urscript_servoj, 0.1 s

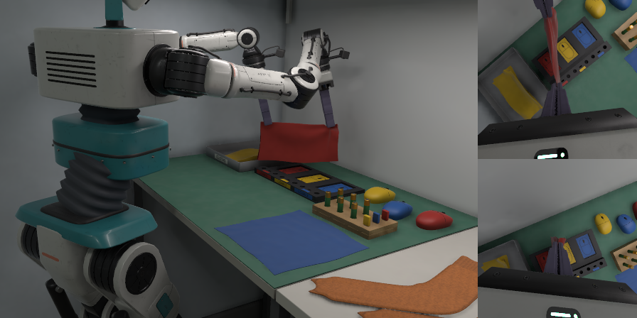R joints 78 26 -48 58 44 -110 72, 633 -332 175, 14 -22 -97, -83 -55 1, 2. L joints 93 -14 -80 51 84 -84 9, 525 -169 177, 15 -21 -97, -83 -56 0, 2. Torso joints 340. Base. Camera -768 -914 474, 80 53 -27, 55 -83 2
servoj([1.3552, 0.4511, -0.8389, 1.0164, 0.7604, -1.9160, 1.2642]) # right
rq_move(251) # right
servoj([1.6197, -0.2428, -1.3993, 0.8981, 1.4649, -1.4674, 0.1586]) # left
rq_move(250) # left
set_torso([0.340])
set_base([0.000, 0.000, 0.0000])

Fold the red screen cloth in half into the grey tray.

servoj([1.3453, 0.4475, -0.8248, 1.0455, 0.7668, -1.8953, 1.2631]) # right
rq_move(255) # right
servoj([1.6238, -0.2145, -1.4121, 0.9579, 1.4431, -1.4726, 0.2142]) # left
rq_move(244) # left
